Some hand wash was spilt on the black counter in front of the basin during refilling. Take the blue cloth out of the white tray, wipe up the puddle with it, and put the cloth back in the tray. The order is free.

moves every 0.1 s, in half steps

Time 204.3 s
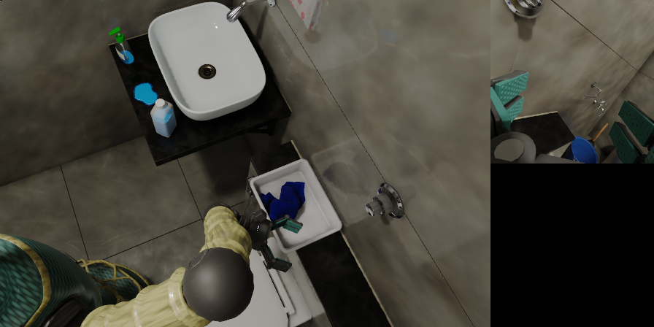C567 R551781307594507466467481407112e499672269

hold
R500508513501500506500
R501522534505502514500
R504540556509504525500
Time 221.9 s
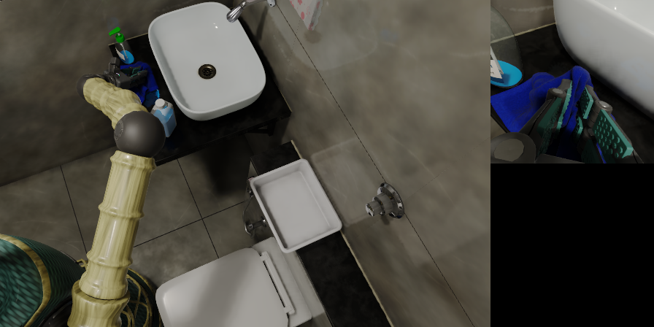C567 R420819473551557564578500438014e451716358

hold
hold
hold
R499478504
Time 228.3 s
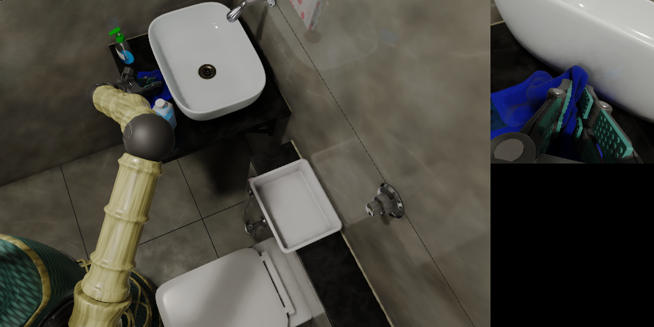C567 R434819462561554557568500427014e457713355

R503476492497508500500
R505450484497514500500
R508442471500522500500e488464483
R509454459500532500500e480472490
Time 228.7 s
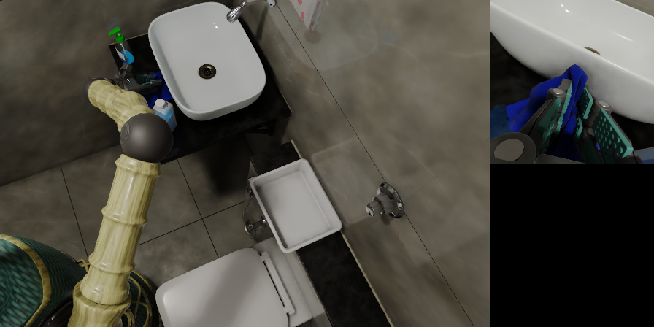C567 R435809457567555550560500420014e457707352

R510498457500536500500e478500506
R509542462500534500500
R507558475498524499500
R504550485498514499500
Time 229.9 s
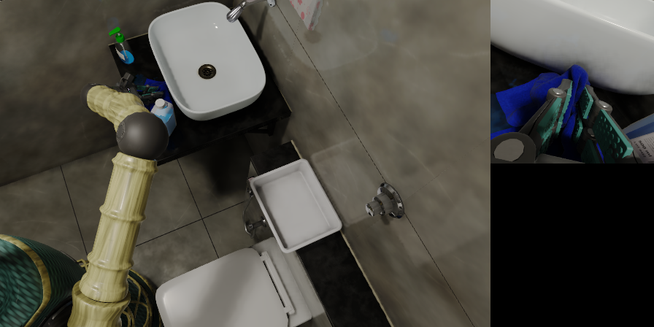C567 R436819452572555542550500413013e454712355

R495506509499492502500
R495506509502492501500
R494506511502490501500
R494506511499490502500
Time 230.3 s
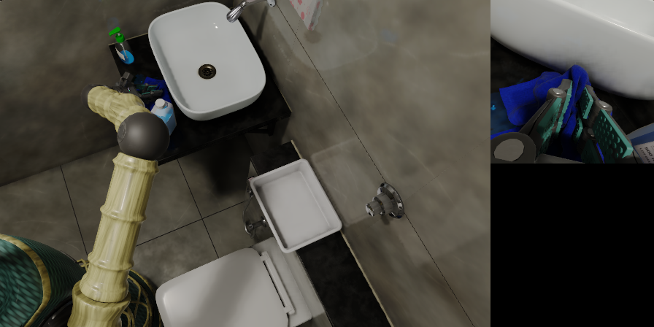C567 R435819453570555545554500416013e454712355

R494506511499488502500
R494506511500488500500
R493506512502488501500
R493506512500488503500
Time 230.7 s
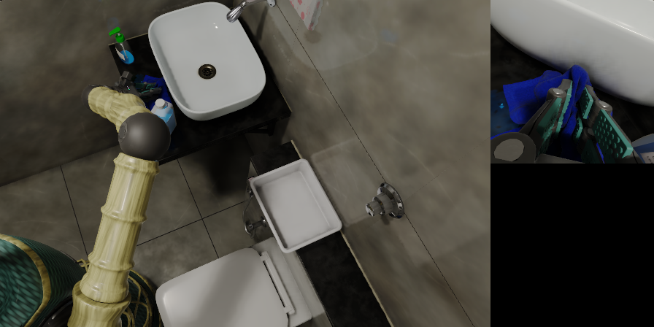C567 R434819455567555549559500419013e455711354

R493506512499490502500
R492506514500490500500
R492506514500490500500
R493506515
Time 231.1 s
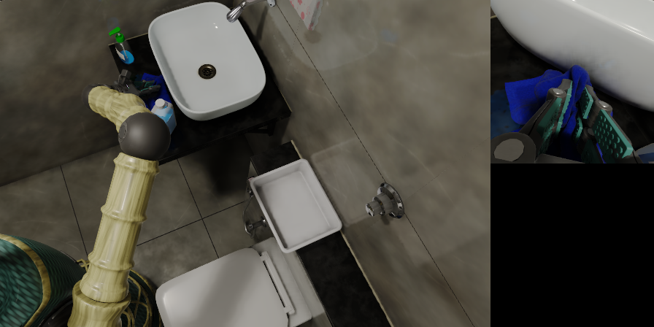C567 R432819458565555553563499423013e455712355

R492506517500492503500
R491506518500490503500
R489506517500490500500
R489506517500490500500
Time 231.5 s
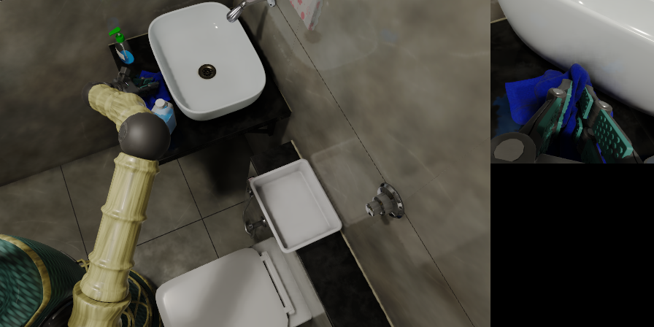C567 R431819461563555555566500425013e454713355

R488506519499488502500
R488506521499488502500
R488506521500488500500
R487506523500488500500
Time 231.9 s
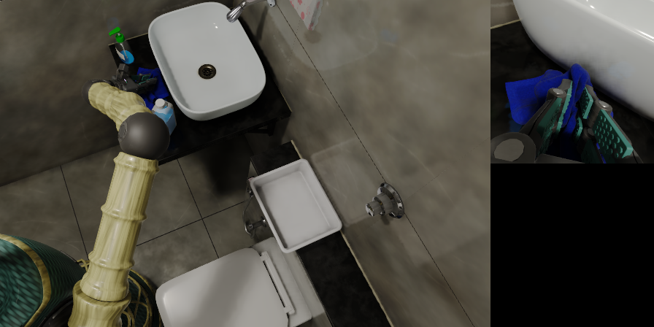C567 R429819465560555558570499429013e454714356

R487506523500488503500
R486502522500488503500
R489480514
R489454504
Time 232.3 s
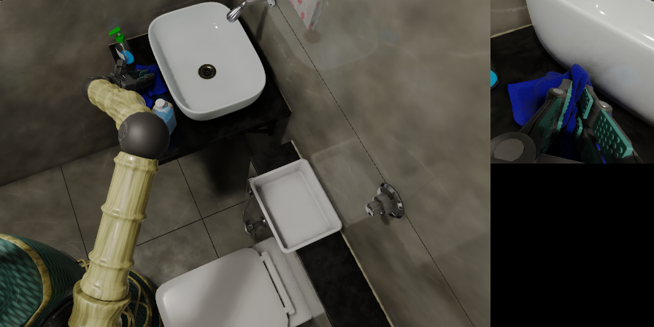C567 R427817469556556561574500432013e454714356

R490422497500498500500e498450473
R489402491
R487394487
R488394483500500500500
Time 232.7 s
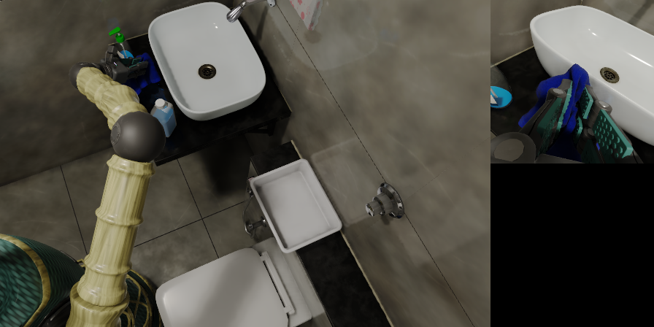C567 R424795467557556561573500432013e453703350

R489390479
R486394479500500500500
R491410483
R493432487500500500500
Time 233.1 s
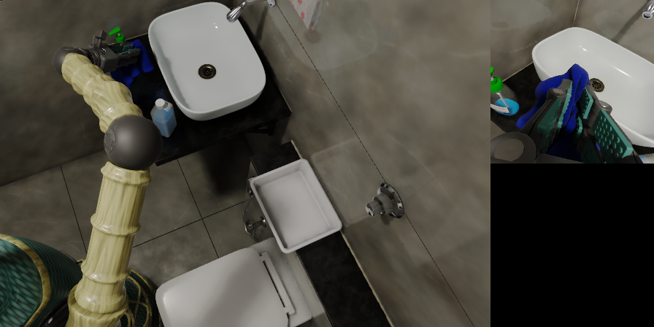C567 R422774462557556560572500431013e454691341

R495462494
hold
hold
hold
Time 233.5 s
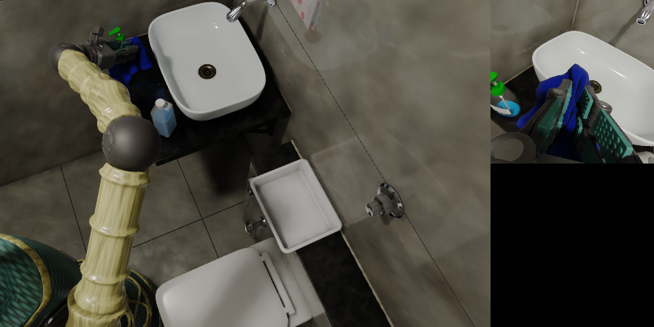C567 R421771462558556560572500430013e454689339

hold
hold
R500500500
hold
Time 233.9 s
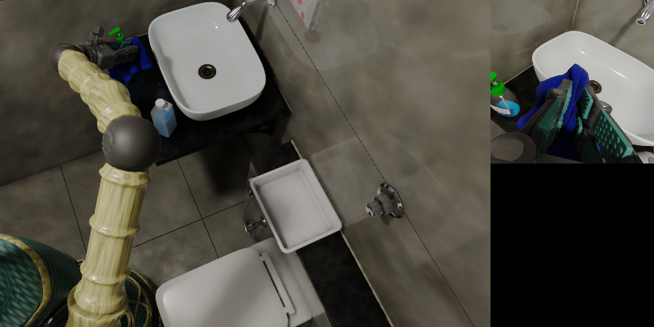C567 R421771462558556560572500430013e454689339

hold
hold
hold
hold
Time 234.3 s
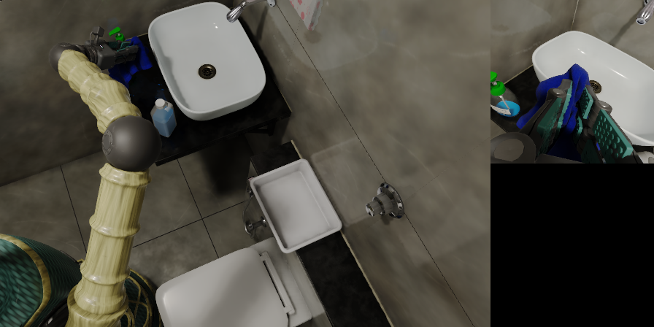C567 R421771462558556560572500430013e454689339

hold
hold
hold
hold
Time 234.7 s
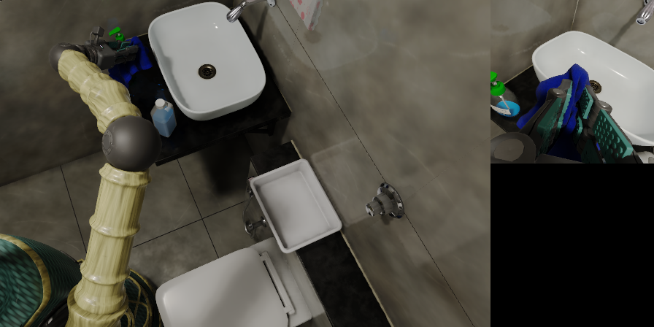C567 R421771462558556560572500430013e454689339

R502472494500494500500
R508444486500492500500
R522422469500492500500
R534420456500490500500
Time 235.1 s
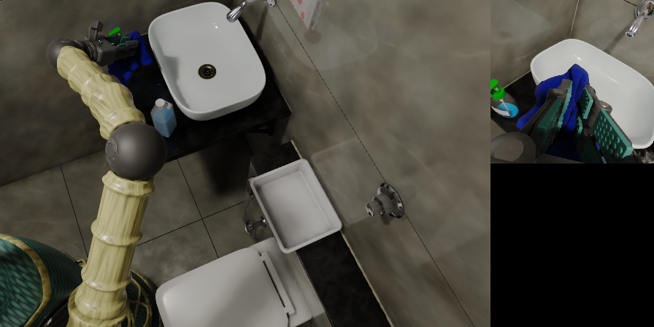C567 R423760458556555562574500433013e458684333

R549432444500490500500e556452422
R563450432500490500500e562458417
R569472427500490500500e573472415
R573490425500490500500e579484417
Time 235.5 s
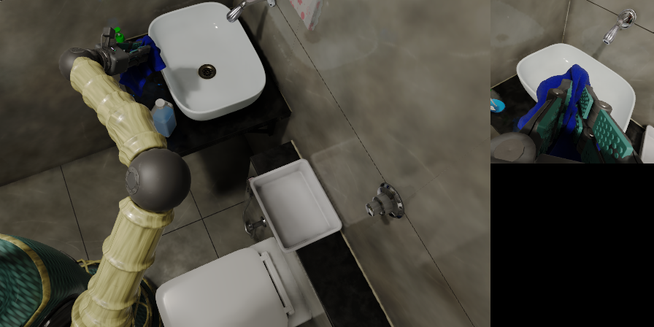C567 R438749442552555566578501438013e471675314

R575500424500490500500e579490417
R577504423500490500500e581496416
R579508427498490499500e581506416
R578516432498490499500e577514420
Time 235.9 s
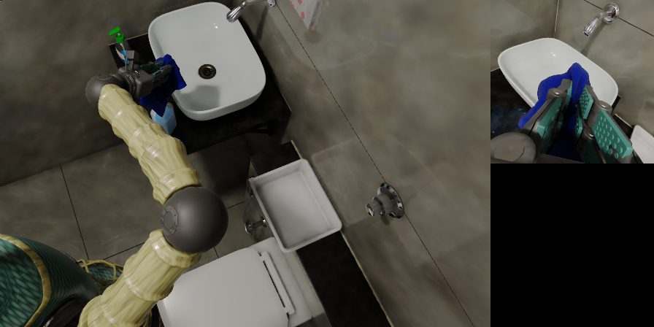C567 R455750426548554569582500443013e488674296

R582522434500496500500e569516424
R583524438500502500500e559518434
R584530444497508500500e551520444
R585534447497512500500e547522453
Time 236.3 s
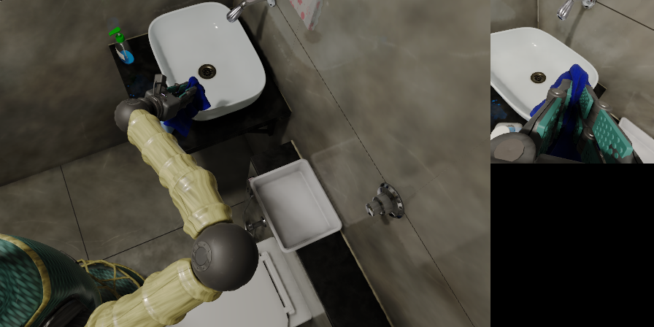C567 R471755414550555567580500440013e502677281

R586538451500512500500
R588544452500514500500
R588546455499514502500
R586546458497514500500
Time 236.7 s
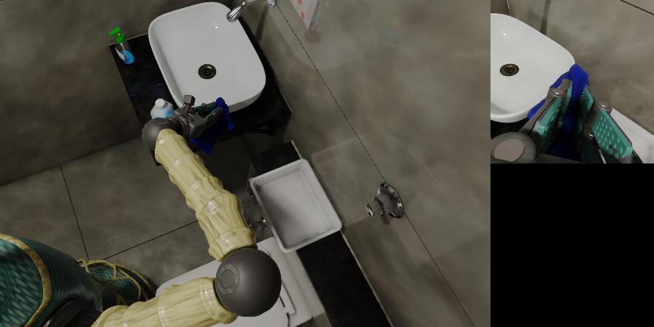C567 R493766402556555561573501432013e512684271

R587546456498516499500
R584546457500518500500
R586546455499518502500
R587544456499518502500
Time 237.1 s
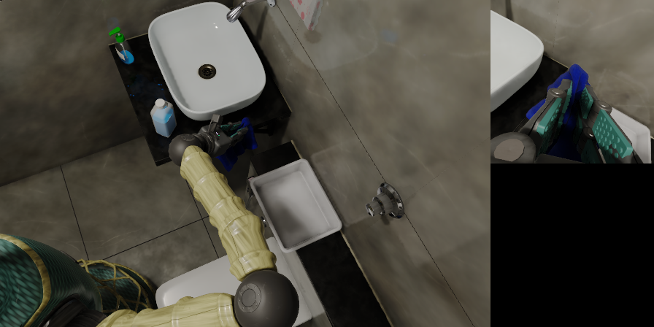C567 R510775393562556555567501425013e521691262

R587544456500518500500
R586546455498518499500
R586546455498516499500
R584546457500518500500
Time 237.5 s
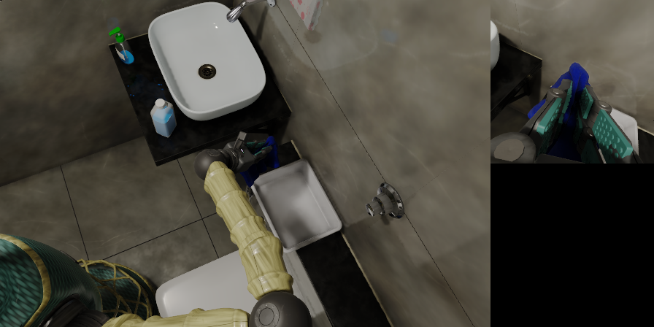C567 R532786382568556547557500418013e528699254

R587546456500518500500
R587546456500518500500
R586546455499518502500
R584546457497518500500
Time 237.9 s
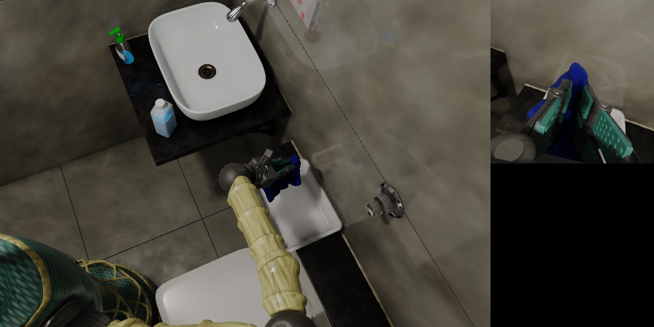C567 R551797372572557539548501412013e534708246

R579554460498518499500
R573566461500518500500
R560578468499514502500e517536508
R545590474
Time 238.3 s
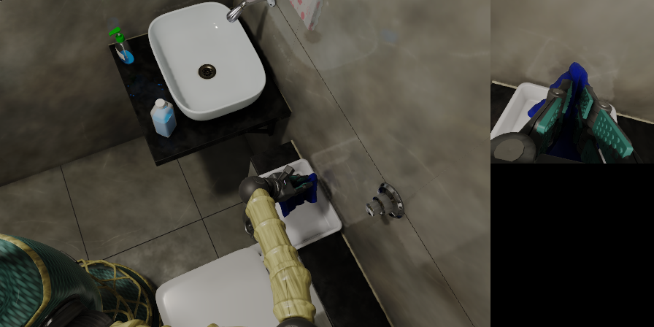C567 R566812365575558532539500408013e538717243

R524596486498504503500
R512602491499504504500
R504604498499504504500
R500600500498502503500
